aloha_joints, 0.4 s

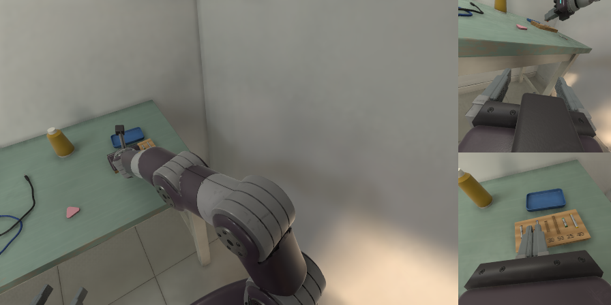R joints -17 30 65 30 -91 14 -79, 700 -50 858, 83 0 -56, 0 -100 0, 5. L joints 48 56 43 98 -85 -83 -10, 393 227 757, 77 -63 -14, -61 -78 12, 94. Torso joints 604. Camera 10 -42 1480, 58 -37 -73, -54 -84 0
[0.835, 0.973, 0.754, 1.703, -1.482, -1.456, -0.169, 1.00, -0.294, 0.525, 1.140, 0.528, -1.596, 0.243, -1.374, 0.05, 0.604]

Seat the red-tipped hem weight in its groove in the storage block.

[0.837, 0.973, 0.754, 1.702, -1.484, -1.457, -0.169, 1.00, -0.203, 0.672, 1.029, 0.473, -1.631, 0.126, -1.420, 0.00, 0.604]
